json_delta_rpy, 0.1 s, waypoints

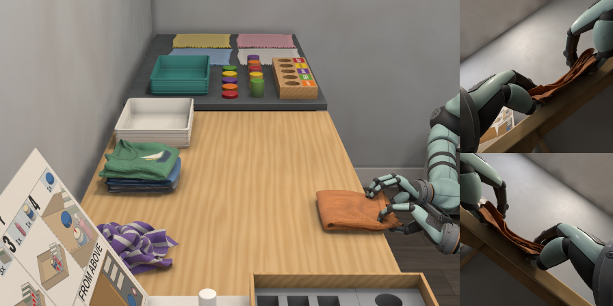R 487 -54 10, 88 30 -36, 35 7 93, 13, tips 13 27 103, 18 55 105, 3 50 105. L 487 49 11, 88 -29 -36, -36 7 -93, 5, tips 14 -34 102, 18 -51 104, 3 -52 104. Base. Camera 811 1187 662, 0 -92 -40, -100 0 0

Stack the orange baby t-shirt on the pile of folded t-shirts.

{"right": {"position": {"x": -0.7, "y": 0.0, "z": -1.4}, "rotation": {"roll": -0.1, "pitch": 0.1, "yaw": 0.0}, "grip": 0.00, "thumb": {"thumb_x": 1.4, "thumb_y": 14.9, "thumb_z": -4.2}, "index": {"index_x": 0.1, "index_y": -10.2, "index_z": -2.9}, "middle": {"middle_x": 0.4, "middle_y": -3.8, "middle_z": -1.4}}, "left": {"position": {"x": -0.9, "y": -0.1, "z": -1.8}, "rotation": {"roll": 0.1, "pitch": 0.1, "yaw": 0.0}, "grip": 0.00, "thumb": {"thumb_x": 0.5, "thumb_y": -11.2, "thumb_z": -4.0}, "index": {"index_x": -0.9, "index_y": 10.2, "index_z": -3.2}, "middle": {"middle_x": 0.0, "middle_y": 4.6, "middle_z": -0.9}}, "base": {"forward": 0.3, "left": 0.0, "turn_left": 0.0}}
